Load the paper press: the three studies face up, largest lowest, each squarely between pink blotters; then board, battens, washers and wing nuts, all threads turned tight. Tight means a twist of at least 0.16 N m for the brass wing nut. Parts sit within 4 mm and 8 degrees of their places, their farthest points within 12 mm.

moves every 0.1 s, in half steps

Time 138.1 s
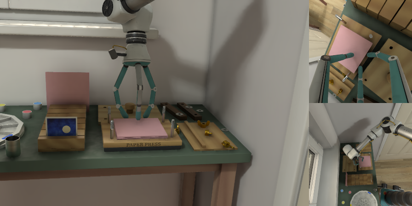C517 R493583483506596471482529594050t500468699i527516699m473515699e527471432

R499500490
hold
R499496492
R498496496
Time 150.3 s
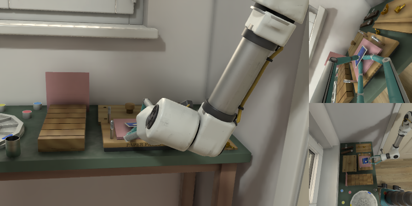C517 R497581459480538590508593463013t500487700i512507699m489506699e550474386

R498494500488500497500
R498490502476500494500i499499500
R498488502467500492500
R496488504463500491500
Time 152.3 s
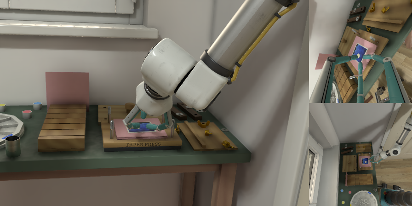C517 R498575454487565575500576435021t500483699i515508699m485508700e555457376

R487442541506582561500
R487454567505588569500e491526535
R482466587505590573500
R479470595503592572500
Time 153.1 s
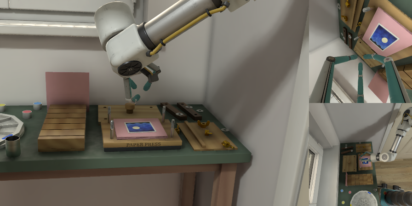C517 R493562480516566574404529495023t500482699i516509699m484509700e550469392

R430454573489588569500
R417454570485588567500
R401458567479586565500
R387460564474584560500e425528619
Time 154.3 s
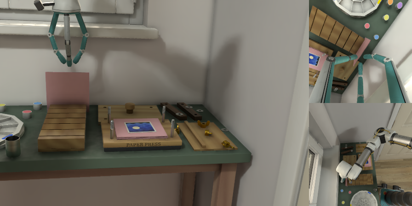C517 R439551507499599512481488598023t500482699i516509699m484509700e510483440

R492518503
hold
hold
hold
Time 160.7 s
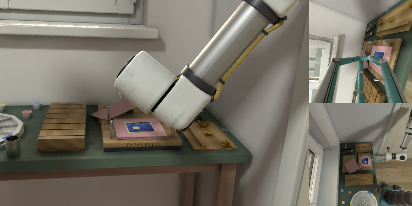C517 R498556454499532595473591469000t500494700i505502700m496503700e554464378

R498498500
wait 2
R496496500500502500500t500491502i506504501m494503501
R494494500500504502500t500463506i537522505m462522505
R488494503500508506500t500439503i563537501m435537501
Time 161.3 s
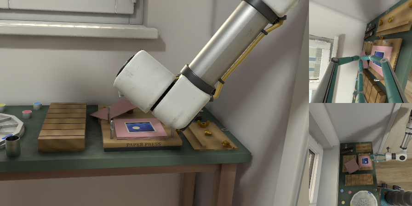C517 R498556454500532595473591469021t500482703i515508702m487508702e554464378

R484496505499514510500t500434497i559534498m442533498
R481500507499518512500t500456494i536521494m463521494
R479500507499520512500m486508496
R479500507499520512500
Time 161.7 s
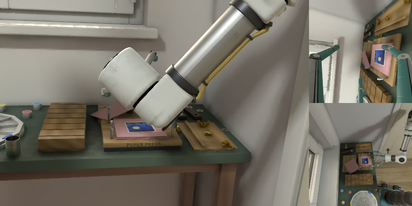C517 R496556455506533594464589471157t500415700i574542700m427542700e552468381

R479500509499520514500i501501500
R479502509499522514500
R479502511499522516500
R479502511499524516500
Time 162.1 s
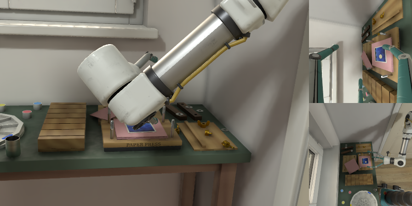C517 R493557457515535593453585476159t500414699i575543699m425543699e550474384

R481500511499524516500
R481500511501526518500
R481500513499526518500
R481502513499528520500
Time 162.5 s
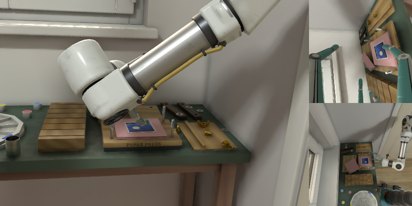C517 R491557459525537589442579483159t500414699i575543700m425543699e546481387

R483502515499528520500
R483502515499528520500
R483502515499528520500e478528524
R483502517499530520500
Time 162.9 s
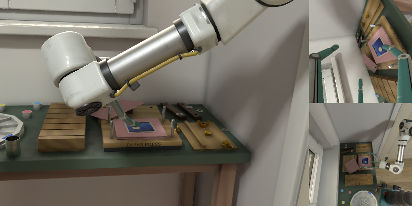C517 R489558461534542584430571493159t500414699i575543700m425543699e542487391

R485502517498530522500
R485500517498528522500
R485502515498528522500
R485502517497528520500
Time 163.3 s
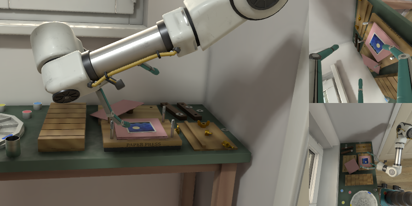C517 R487559464542547578422563504159t500414699i575543700m425543699e538492395

R487502519497528520500
R487502519497526520500
R487502517499526520500
R487500513499518516500
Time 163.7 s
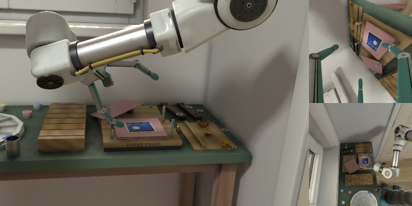C517 R486561467549555568417553517160t500414699i579537699m425543699e534496398

Ri496505500
Ri495507500
Ri493509501
Ri492511501
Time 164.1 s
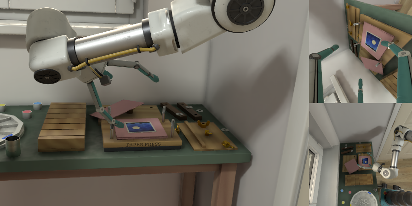C517 R486561467549557566416551519161t500414699i582533699m425543699e533497398

Ri491513501
R488496505504508506500i490514501
R485498513503516512500i489515501
R481500519501524518500i488517501
R476500526500528522500i487519501
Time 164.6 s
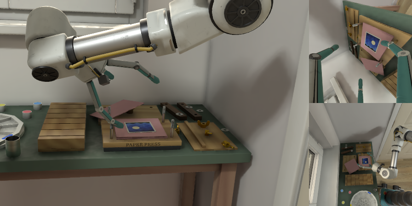C517 R486562467551559563416549522161t500414699i582531699m425543699e532498399

R474500530500530524500i485522501
R474498532502532526500i484525501e480512521
R476498532502532526500i483525500e483510519
R476498532502534526500i483526500e483510519
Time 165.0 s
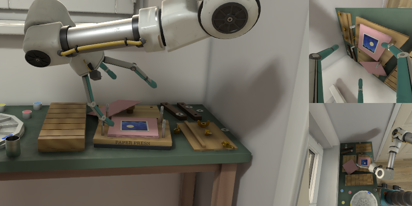C517 R485563470552566555415542531159t500414699i578537700m425543699e529500403

R480500529500532524500i487521498
R482500527500530522500
R482500531500530522500
R482500531498530522500i492516498
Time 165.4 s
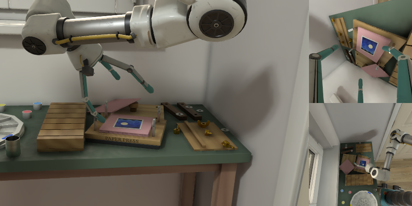C517 R483565473552573543417533544158t500414699i571546700m425543699e526502406

R480498533498530522500i493517498
R480498533498530522500i493517497
R479496535498530522500i494518497
R482496533498530522500i494518497
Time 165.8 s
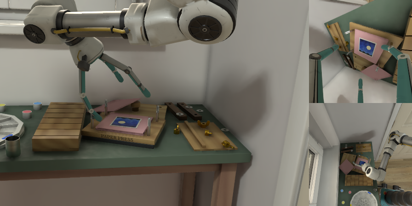C517 R482567476550580533420528553157t500414699i573539700m425543699e523503408

R481496537498532522500i493522497
R481496539499532520500
R481496543499532520500i489527498
R483496543499534520500i484534499
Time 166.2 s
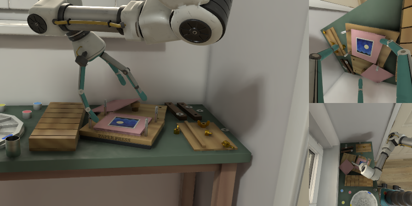C517 R481569478547585524424525560161t500414699i585525698m425543699e520505411

R485496545497536518500i479541500
R491500547495536518500i471544502
R492504558495538518500i467549503
R496510580493544520500i464548504
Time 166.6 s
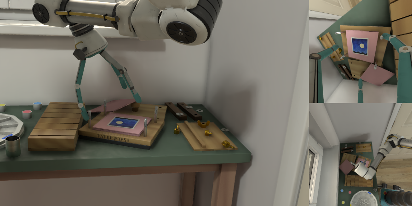C517 R478570484541590512431522569164t500414699i580546698m425543699e515505415

R501526572487544517500i487510501
R504522556487534513500i504489502
R503514536491522509500i507487502
R503506520i507487501
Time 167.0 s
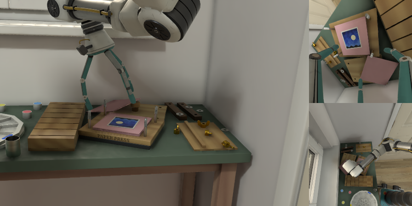C517 R478574494534594496446524581160t500414699i570552699m425543699e507506423

hold
hold
hold
Ri501499500
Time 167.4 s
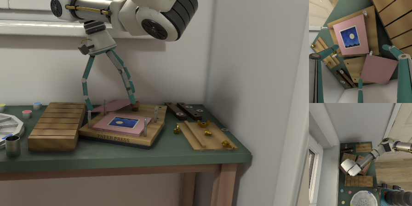C517 R478575495533594495447523581159t500414699i574544699m425543699e506506424

hold
R500498498
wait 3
R496490498i499500500
R494482500t500503500i497499500m503499500
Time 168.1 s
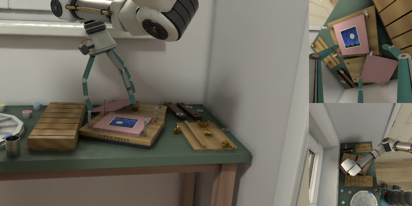C517 R478574495533594495447523581159t500414699i575543699m425543699e506506424

R488470501t500509500i493496500m508496500
R484458501t500512500i490494500m511494500e503484514
R480450501t500512500i490494500m510494500e509474521
R480446499500504500500t500512500i490494500m510494500e516464525
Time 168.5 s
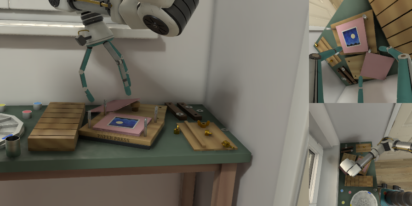C517 R476568495533594495447523582132t500428699i563536699m437537699e507504426

R482452493502510502500t500512500i489494500m510494500e521464520
R485460487504520504500t500512500i489494500m510494500e525466514
R487472481504524506500t500512500i489494500m511494500e528470506
R490482477506528506500t500512500i489494500m511494500e528474502
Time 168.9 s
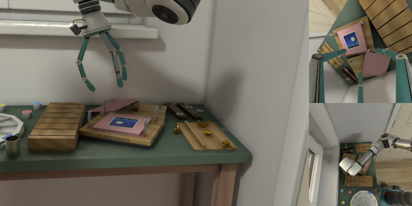C517 R474562494531595494454521586105t500442700i551530699m448530699e510498429

R492490475506528506500t500512500i490494500m510494500e530474498
R494494475506530506500t500512500i490494500m510494500e530474496
R496492476506530506500t500512500i490494500m510494500e530472496
R494492475506530506500t500512500i490494500m510494500e530472496
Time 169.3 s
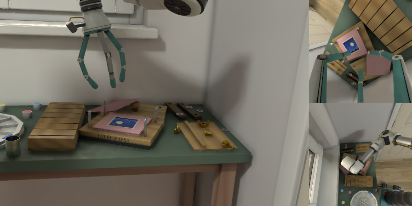C517 R472561489526596492471516594071t500460700i537521699m463522699e515494428

R494492475506528504500t500512500i490494500m510494500e532470494
R494494473506528504500t500512500i490494500m510494500e531472494
R494494475506528506500t500512500i490494500m510494500e527482488
R492496473506530506500t500511500i490494500m510494500e521494482
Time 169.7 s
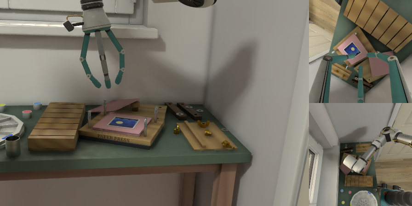C517 R471560485522597492487511599041t500475700i525514700m475514699e520489427

R492496475506530506500t500505500i491495500m509494500
R492498475506530506500t500503500i496498500m504497500
R492500475506528506500m501500500
R492500475506528506500t500507498i495497498m505497498
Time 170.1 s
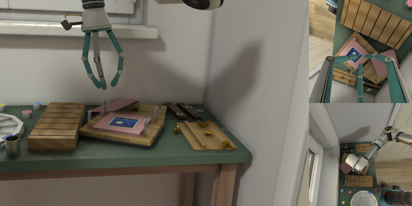C517 R470561481516598492504508600029t500480700i519511699m481511699e523490424

R490502475506528504500t500501500i498499500m502499500
R490502475506530504500t500503499i496498499m504498499
R490504475506530504500t500497501i501501501m499501501
R490506475506530506500
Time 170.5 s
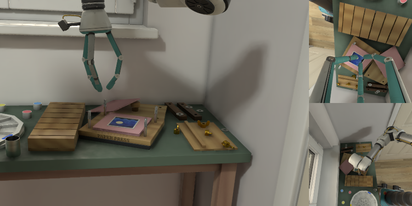C517 R468561478513599492519505598022t500483699i515509699m485509699e525492420

R488506475506528506500
R486506477506528506500
R488508477506528504500
R488508477506530504500
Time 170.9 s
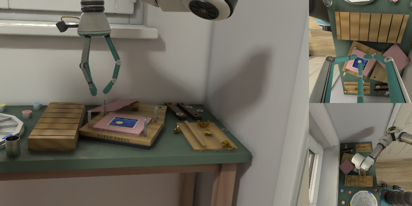C517 R466563474507600494538503593025t500481699i516510699m484510699e526494415

R488508475506530504500
R486508475506530506500
R486508475508528507500
R486510475508528507500
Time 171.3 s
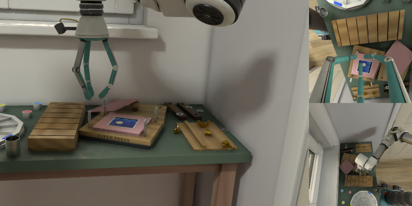C517 R464565470503600497552501586025t500481699i516510699m484510699e528496410

R488512475506528504500
R488516477506526504500
R489520483504520504500
R495522490
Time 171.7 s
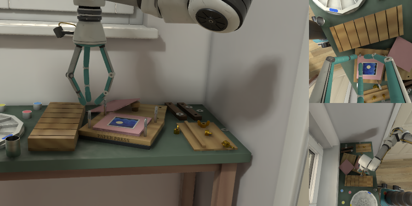C517 R462568467500600500565500576025t500481699i516510699m484510699e529498405

R496518496
R498512498
hold
R498502498
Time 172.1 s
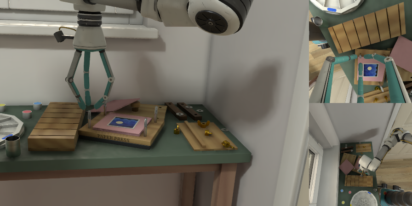C517 R462570467500600500566500575025t500481699i516510699m484510699e529499404

hold
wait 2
R498502498
R498506498
R498516498e504498498
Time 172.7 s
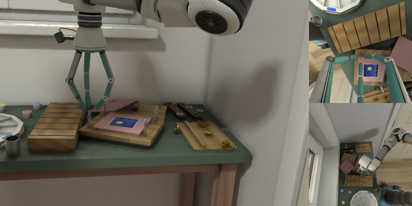C517 R462571467500600500566500576025t500481699i516510699m484510699e528499404

R498522498
R498528498
R498528498
R498524500
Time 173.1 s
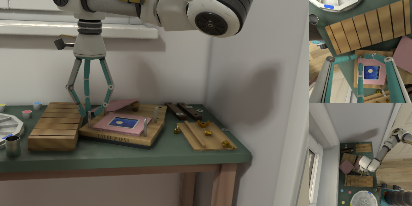C517 R462576466500600500565500576025t500481699i516510699m484510699e528500404

R498516500
hold
R498502498
hold
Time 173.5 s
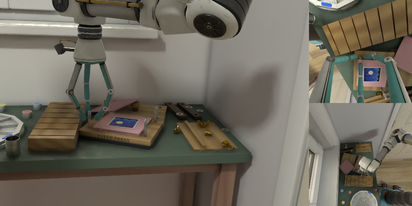C517 R462578467500600500566500576025t500481699i516510699m484510699e528501403

Rt500503500i498499500m502499500
Rt500505500i496497500m504498500
hold
Rt500505500i496498500m504498500
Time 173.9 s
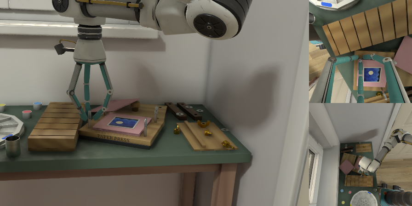C517 R462578467500600500566500576016t500486699i513507699m487508699e528501403

Rt500505500i496498500m504498500
Rt500505500i496498500m504498500
Rt500505500i496498500m504497500
Rt500505500i496498500m504497500
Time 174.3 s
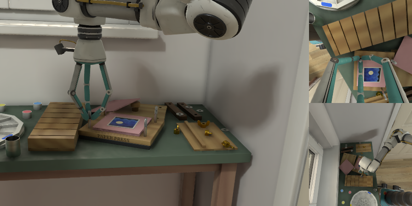C517 R462578467500600500566500576007t500491700i509505699m491505699e528501403

Rt500499500i496498500m504497500
Rt500502499i499499499m501499499
Rt500509496i490494495m510494495
Rt500517493i482489491m518490491
Rt500521492i477487489m523487489
hold
Ri478487489
Rt500518493i478486489
Ri478485489m520486490
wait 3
R498496498
R500496496500498498500
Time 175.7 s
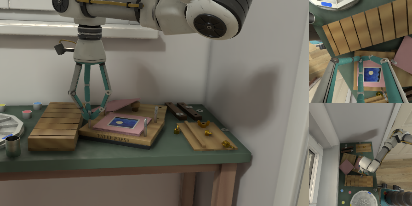C517 R462578466500600500565500576002t500493699i506504699m494504699e528501403

R503496492500496498500
R507496488500492500500
R509498483500490500500
R514498477500488500500
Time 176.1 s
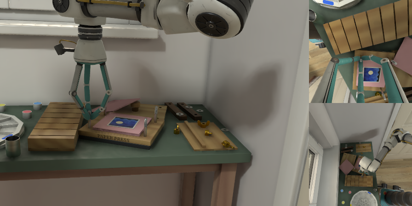C517 R462578466500600500563500577001t500493699i507505699m496503698e529500403

R516498471500486500500m517488491
R516498469498484500500i474484487m517489490
R512498471498484500500t500516493i479484488m518489490
R512498475500484498500t500498502i501497501m498501502
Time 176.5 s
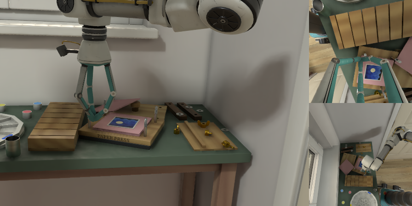C517 R466578462500600500556500583000t500496698i503506699m497502697e532498400

R514498477500484498500t500501502i499496501m500500503
R514498479500484500500t500502501m500500502
R516498479500484500500t500504499i495496498m503498499
R516498479500484500500t500513495i485490493m514492494
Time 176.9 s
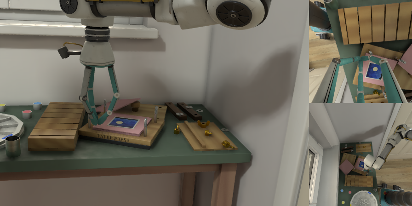C517 R469578458500600500548500588000t500494700i505504701m495503700e535495397

R513498481500488500500t500507497i492495496m507496497
R509498487500492500500t500506498i493495497
hold
hold
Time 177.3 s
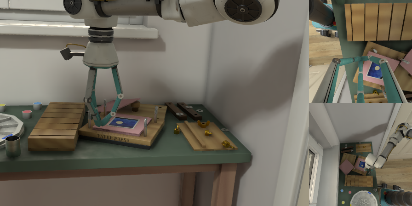C517 R471578456500600500542500591000t500495700i505503700m496503700e537493395

hold
Rm506496498
Rt500500499i498498498m501499499
Rt500492499i506503499m493503499
Rt500487499i511506499m489506499
Rt500489500m490506500
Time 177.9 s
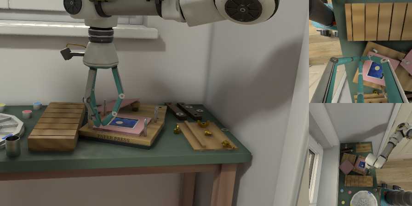C517 R471578456500600500542500591010t500487699i510506699m490506699e537493395

hold
hold
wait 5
R498496498
R498488498
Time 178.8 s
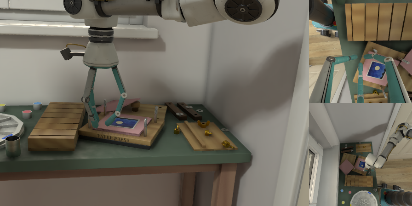C517 R471578456500600500542500591024t500482699i516509699m484509699e537493395

R498478498
R498464498
R498456498
R498458500
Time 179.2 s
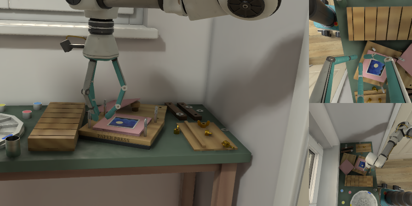C517 R471574456500600500542500591024t500482699i516509699m484509699e538491395

R498466500
R498478498
hold
hold
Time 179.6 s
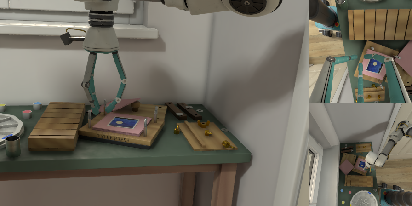C517 R471569456500600500542500591024t500482699i516509699m484509699e539490396

hold
R496498500
R494498504504502502500t500505500i496498500m504498500
R491496507510504505500
R485494513521506512500t500505500
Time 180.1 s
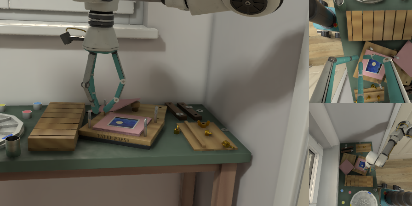C517 R470569457498600503544498590016t500486699i513507699m488507699e539490395

R481492519529510516500t500505500i496498500m503498500
R480492521531510516500t500505500i496498500m503498500
R481492519527508516500t500505500i496498500m503498500
R483494517523506514500t500505500i496498500m504498500
